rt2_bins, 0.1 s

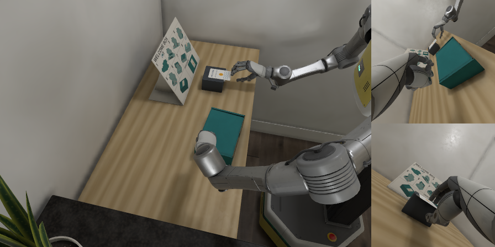R 566 -288 856, 78 -1 -63, 63 0 78, 35, tips 14 25 134, 25 76 135, 7 77 135, -11 77 131. L 643 267 927, 27 -23 -94, 0 97 -24, 0, tips 27 -86 102, 31 -119 131, 6 -42 76, -11 -40 67. Base. Camera 567 902 1806, 15 -64 -75, -97 -22 0

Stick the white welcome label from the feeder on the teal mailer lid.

0 133 128 128 128 128 128 189 128 129 128 128 127 128 128 126 128 128 126 128 128 128 128 128 128 128 255 128 128 128 128 128 128 128 128 128 128 128 128 128 128 128
